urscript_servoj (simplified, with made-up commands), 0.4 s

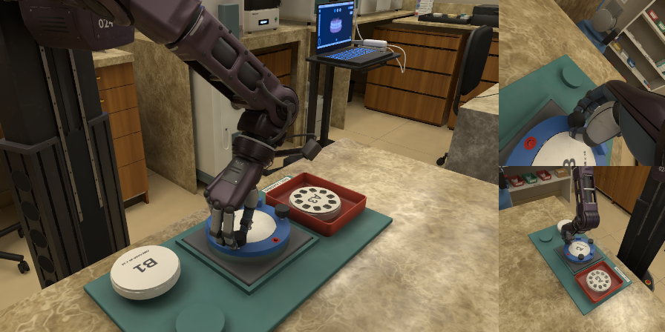R joints 92 24 -136 78 89 -81 161, 496 -242 66, -1 0 -100, -29 -96 0, 17, tips 11 24 104, 20 54 105, 5 52 105, -9 36 47, -19 35 43. Torso joints 780. Base. Camera 699 -678 427, -34 82 -45, 92 39 0
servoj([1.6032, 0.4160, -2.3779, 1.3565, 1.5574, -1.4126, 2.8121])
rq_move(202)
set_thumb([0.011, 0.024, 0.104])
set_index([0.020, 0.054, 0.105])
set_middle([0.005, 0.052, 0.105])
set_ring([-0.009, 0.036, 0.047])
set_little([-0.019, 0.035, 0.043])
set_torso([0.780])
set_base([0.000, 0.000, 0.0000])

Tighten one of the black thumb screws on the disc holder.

servoj([1.6036, 0.4157, -2.3778, 1.3513, 1.5559, -1.4134, 2.8098])
rq_move(175)
set_thumb([0.010, 0.019, 0.103])
set_index([0.021, 0.060, 0.105])
set_middle([0.005, 0.057, 0.105])
set_little([-0.018, 0.035, 0.042])
set_base([0.000, 0.000, -0.0005])
